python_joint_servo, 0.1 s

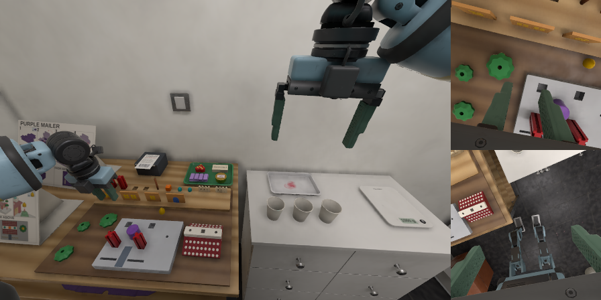R joints 127 18 -72 85 -69 115 -105, 426 -72 442, 0 0 -100, 0 -100 0, 110. L joints 94 80 -82 104 84 -82 33, 433 480 150, 13 1 -99, 15 -99 1, 34. Torso joints 486. Base. Camera 142 19 579, 82 18 -54, 21 -98 0
right.servo_j([2.219, 0.319, -1.256, 1.485, -1.208, 2.012, -1.832])
right.gripper.move(0.110)
left.servo_j([1.649, 1.404, -1.429, 1.824, 1.472, -1.429, 0.574])
left.gripper.move(0.034)
torso.move(0.486)
base.move(0.000, 0.000, 0.000)

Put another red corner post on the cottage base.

right.servo_j([2.218, 0.318, -1.257, 1.484, -1.208, 2.011, -1.833])
left.servo_j([1.634, 1.309, -1.415, 1.601, 1.466, -1.402, 0.445])
